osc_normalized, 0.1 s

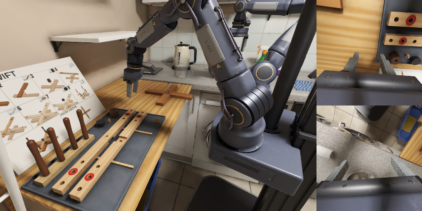R 240 -378 256, 0 0 -100, 72 70 0, 110. L 557 188 97, 18 5 -98, -27 96 0, 52. Base. Camera 30 700 401, 52 -72 -46, -81 -58 -1

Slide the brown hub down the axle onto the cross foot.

[0.001, 0.002, 0.000, 0.000, 0.000, 0.000, -1.00, 0.015, 0.141, -0.025, 0.013, -0.019, 0.002, 0.05, 0.000, 0.000, 0.000]
